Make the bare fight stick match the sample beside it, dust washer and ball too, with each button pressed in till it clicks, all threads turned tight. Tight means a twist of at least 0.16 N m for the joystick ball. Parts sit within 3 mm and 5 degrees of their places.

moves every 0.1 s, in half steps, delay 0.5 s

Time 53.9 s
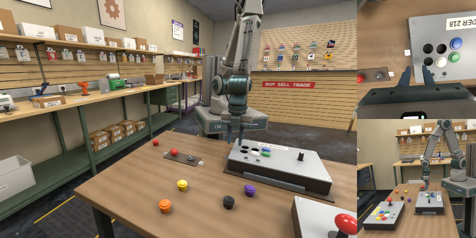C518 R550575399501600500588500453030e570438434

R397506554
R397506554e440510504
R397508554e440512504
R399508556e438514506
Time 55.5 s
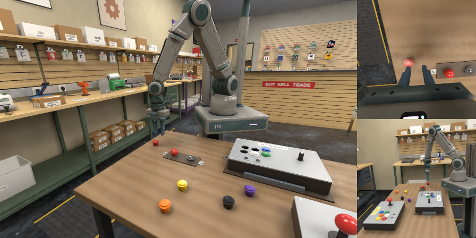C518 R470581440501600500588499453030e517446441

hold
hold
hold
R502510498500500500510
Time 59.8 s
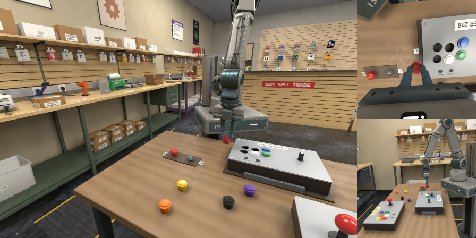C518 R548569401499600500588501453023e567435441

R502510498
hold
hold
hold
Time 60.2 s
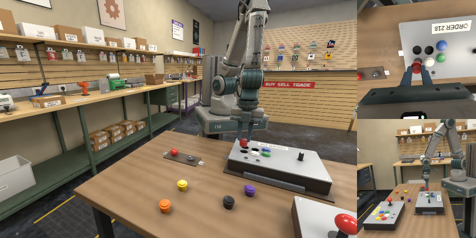C518 R561570394499600500588501453023e575436439

hold
R500510500
R500522502
R500528502
R500524500
R500524500
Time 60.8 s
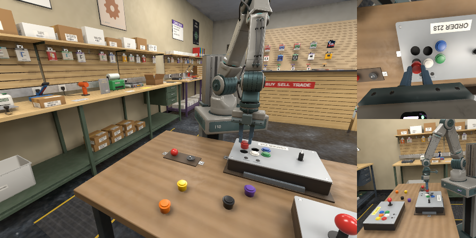C518 R561572394500600500588501453023e575437437

R500526500
R500526500
R500520500
R500512500
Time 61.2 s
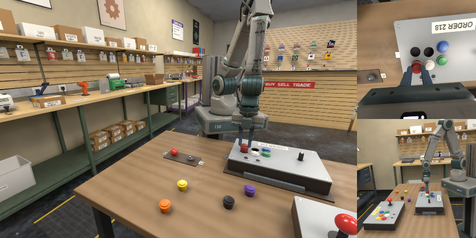C518 R561576394500600500588501453023e575439434

R500512500
hold
R500510500
R500504500
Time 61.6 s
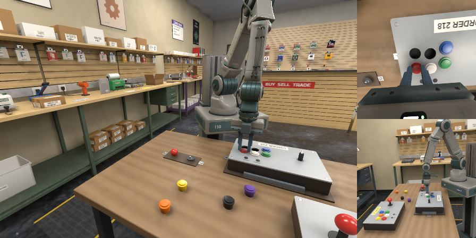C518 R561581394500600500588501453023e575442429

R500498500
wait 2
R500496500
hold
R500494500
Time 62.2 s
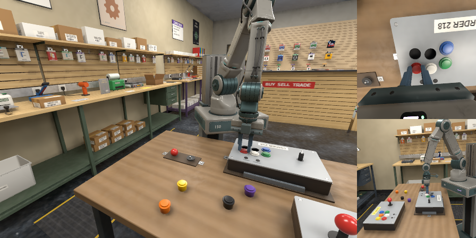C518 R561581394500600500588501453023e575442428

hold
hold
R500500500
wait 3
R500500500500500500510
R500500500500500500507
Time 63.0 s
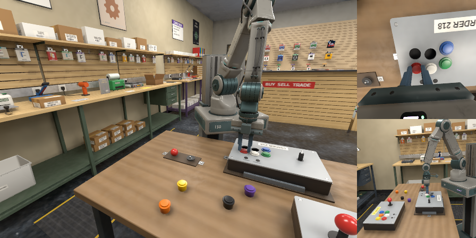C518 R561581394499600500588501453023e575442428

hold
hold
R500494500
R498480500
R488470493
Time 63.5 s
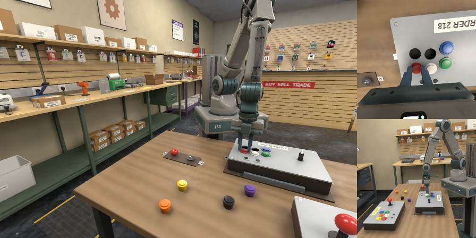C518 R561581394499600500588501453028e575442428

R467470478
R441478459
R420488445
R408494437
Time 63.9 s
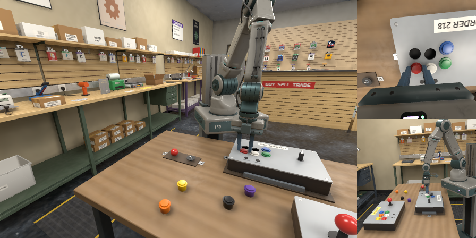C518 R561581394499600500588501453030e575442428

R404500436
R404502436498500500500
R404504436
R404504434
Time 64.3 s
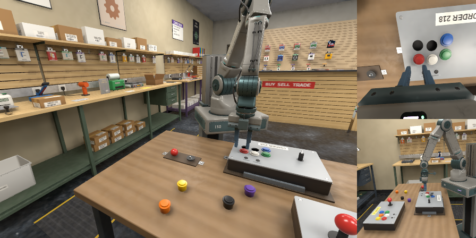C518 R556575390500600500588500453030e573440431

R406506434
R406508436
R406508436
R406510436
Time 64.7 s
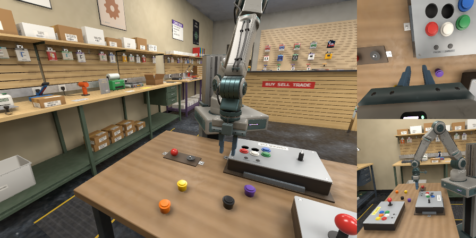C518 R537575377500600500588500453030e565445421

R406512436
R408512437e451564457
R412514439
R423516447
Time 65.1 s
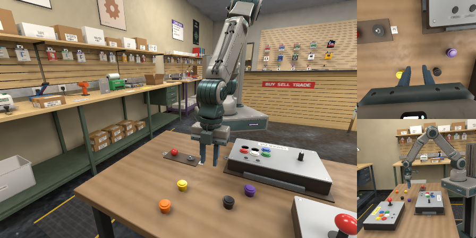C518 R518576364500600500588500453030e555453411

R435520456
R452520469
R475522481
R492518493
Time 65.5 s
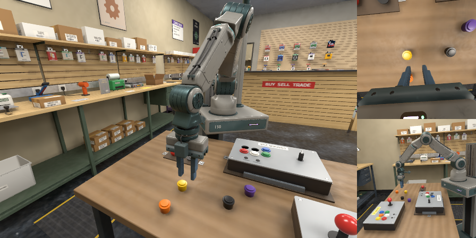C518 R499578350500600500588500453030e545465402

R498512498
hold
hold
hold
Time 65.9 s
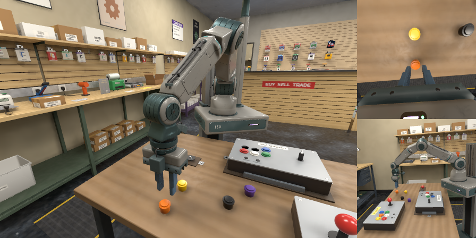C518 R486582341500600500588500453030e536477397

hold
R500510502500500500510
R500522502
R500530502
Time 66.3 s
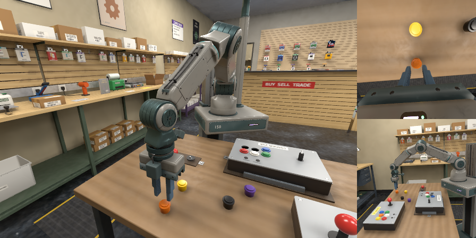C518 R485585340500600500588500453030e535479396

R500528500
R500520500
R500514500
R500506500
hold
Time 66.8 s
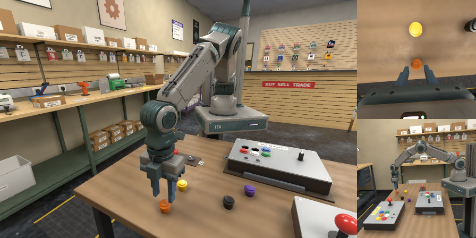C518 R485587340500600500588500453040e535480395

hold
R500500500500500500460
hold
hold
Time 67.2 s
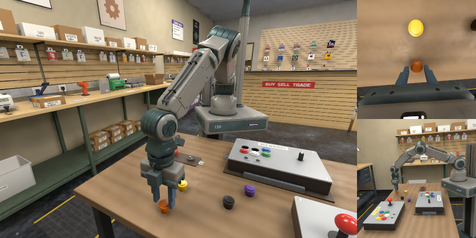C518 R485591340500600500588500453040e534482394

hold
R500498500
R502486502
R506472506
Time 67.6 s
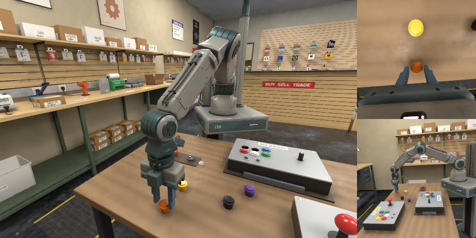C518 R485591340500600500588500453026e534483394

R523458515
R544454527
R569452540
R585454553
R596460560
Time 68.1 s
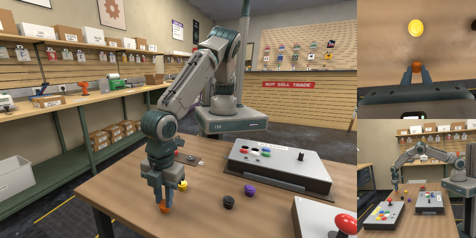C518 R485591340500600500588500453023e534482394

R598466562
R598474562e565438546
R600476562
R602478562
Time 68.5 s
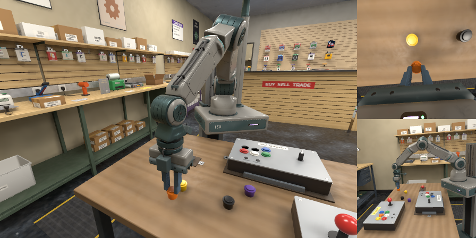C518 R493582345500600499588500453023e540471399

R600480562
R600482562
R602484562
R602484562
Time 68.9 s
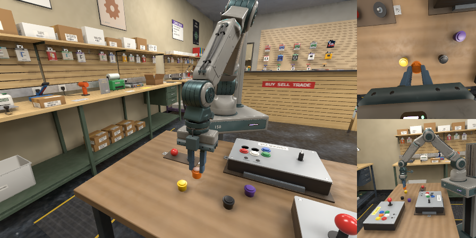C518 R512575358500600499588500453023e553456409

R602486562
R602488562
R602490562502500498500
R596494560
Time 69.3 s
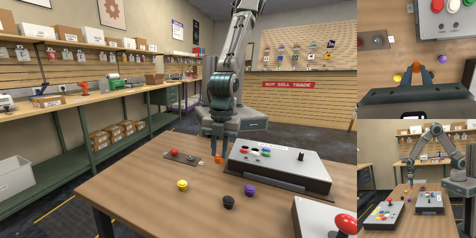C518 R532571371499600499588500453023e564446420

R589500555
R575508546
R558516535
R533522520
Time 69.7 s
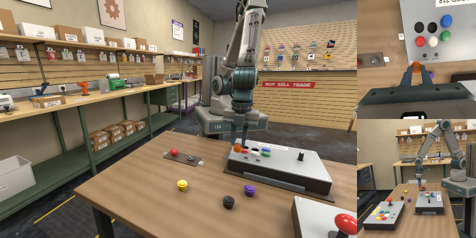C518 R552568383499600499588500453023e572439433

R515522509
R502514502
R500506500
hold
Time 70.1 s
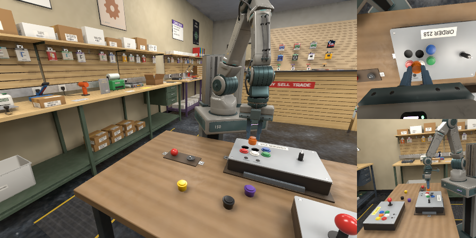C518 R570568395500600500588500453023e577435443

hold
hold
R498510500
R498522500
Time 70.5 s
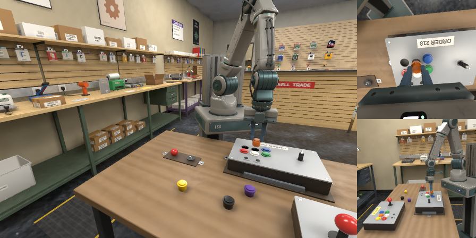C518 R574572398500600500588500453023e579436441

R498528500
R500524500
R500524500
R500526500
R500526500
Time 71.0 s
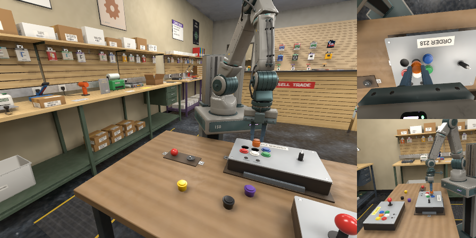C518 R574572398500600500588500453023e579437440

R500520500
R500512500
R500510500
hold
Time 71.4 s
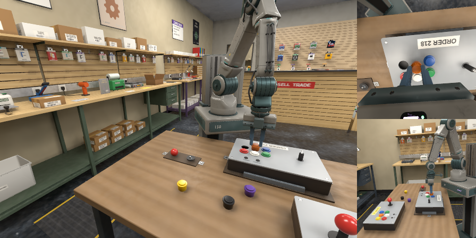C518 R574577398500600500588500453023e580439435

hold
R500504500
R500498500
R500496500
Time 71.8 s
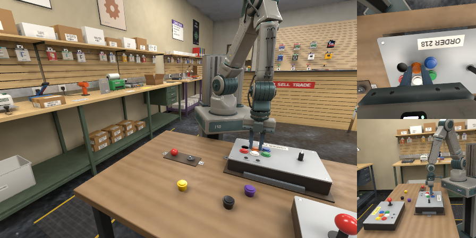C518 R574581397500600500588500453023e580441431

hold
hold
R500500500
hold
hold
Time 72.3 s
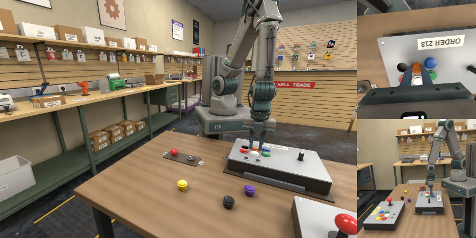C518 R574581397500600500588500453023e580441432

hold
R500500500500500500510
R500500500500500500507
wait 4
R500494500
R498480500
R488470495
R463472482
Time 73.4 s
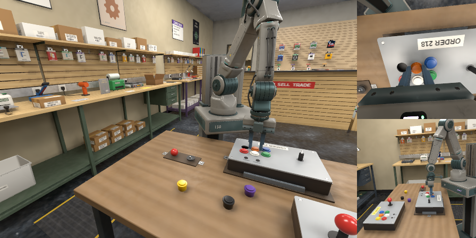C518 R574581397500600500588500453030e580441432

R434480470
R409488457
R397494452
R391500451
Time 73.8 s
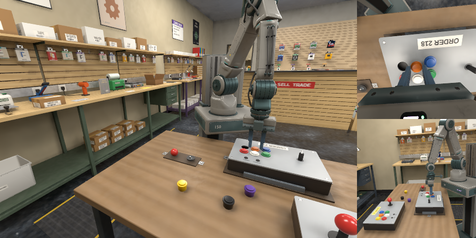C518 R574578397500600500588500453030e580440433

R391504451
R391506451
R391508451
R391508451
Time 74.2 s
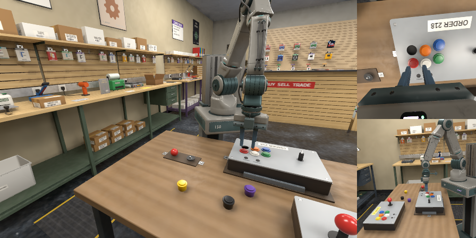C518 R560575391500600500588500453030e574439433

R391510451
R393512450
R395514452
R401514454
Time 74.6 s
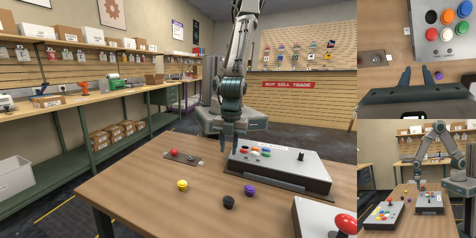C518 R539575380501600500588500453030e564443424

R411516459
R428520466
R448524475e474536474
R471524486
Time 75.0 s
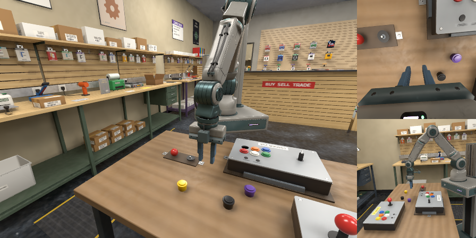C518 R517578370501600501588500453030e553450415

R490520495
hold
R500502500
hold
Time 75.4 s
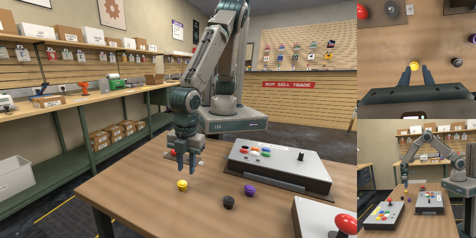C518 R500581362501600501588500453030e543459408

hold
R500500500
hold
hold
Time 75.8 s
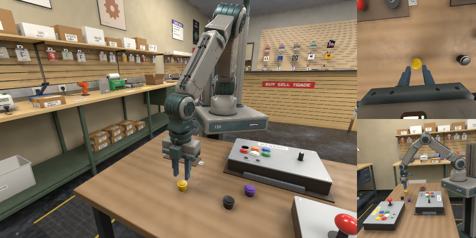C518 R498585361500600500588500453030e541463405

R500510502500500500510
R500520502
R500528502
R500526500
R500520500
R500512500
R500506500
hold
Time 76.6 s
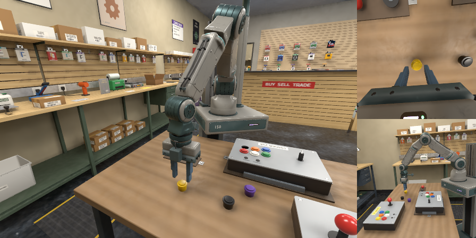C518 R498587361500600500588500453040e540464404

hold
R500500500500500500460
hold
hold
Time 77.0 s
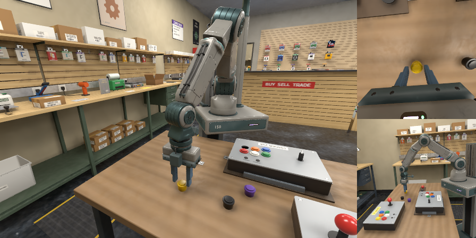C518 R498591361500600500588500453040e539466403

hold
R500498500
R502488502
R506474504
R521458513
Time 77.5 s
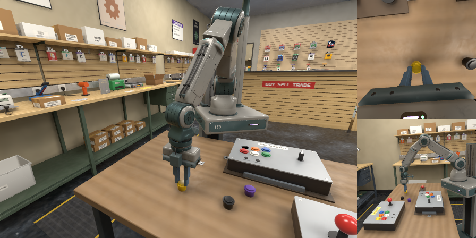C518 R498591361500600500588500453023e539466403

R538448524
R562446538
R581448549
R595456554
R600464558
